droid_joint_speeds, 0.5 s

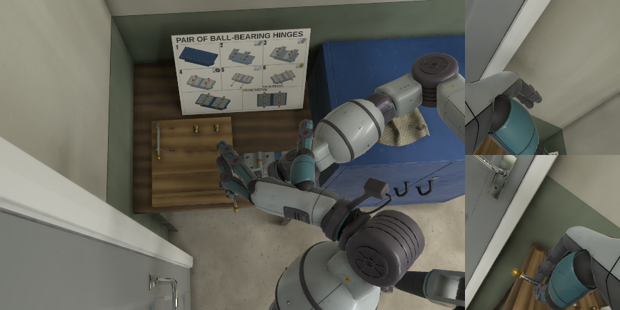R joints 50 54 -61 114 21 -44 49, 673 -166 108, 29 11 -95, 89 34 31, 2, tips 21 45 153, 30 67 155, 6 69 154. L joints 80 0 -32 121 20 -111 116, 616 -146 708, 43 -82 -37, -85 -51 14, 119, tips 21 14 152, 30 -130 154, 6 -130 154. Torso joints 551. Base. Camera 602 88 1385, 8 -27 -96, -96 -29 0

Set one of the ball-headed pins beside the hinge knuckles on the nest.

[-0.33, 0.00, 0.02, 0.41, -0.49, -0.27, 0.29, 1.00, 0.000, 0.000, 0.000, 0.000, 0.000, 0.000, 0.000, 0.000, 0.000, 0.00, 0.00, 0.00, 0.00, 0.00, 0.00, 0.00, 0.00, 0.000, 0.000, 0.000, 0.000, 0.000, 0.000, 0.000, 0.000, 0.000, 0.000, 0.000, 0.000, 0.000]
